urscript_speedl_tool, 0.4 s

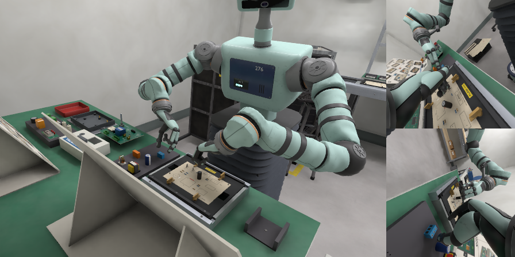R -67 391 662, -26 89 -37, 75 -5 -66, 22, tips 12 15 105, 12 63 106, 5 37 62. L 63 399 560, -4 100 -1, 80 2 -60, 0, tips 46 -84 66, 19 -44 67, 4 -45 70. Camera 448, 3 43 90, 100 -7 0

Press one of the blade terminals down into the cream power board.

speedl(in_tool([0.011, -0.033, 0.017, 0.08, -0.01, -0.07]), a=5) # right
rq_move(187) # right
set_thumb([0.000, 0.000, 0.000]) # right
set_index([0.000, 0.000, 0.000]) # right
set_middle([0.000, 0.000, 0.000]) # right
speedl(in_tool([0.000, -0.027, 0.019, -0.06, 0.07, 0.18]), a=5) # left
rq_move(255) # left
set_thumb([0.000, 0.000, 0.000]) # left
set_index([0.000, 0.003, -0.002]) # left
set_middle([0.000, 0.002, -0.002]) # left
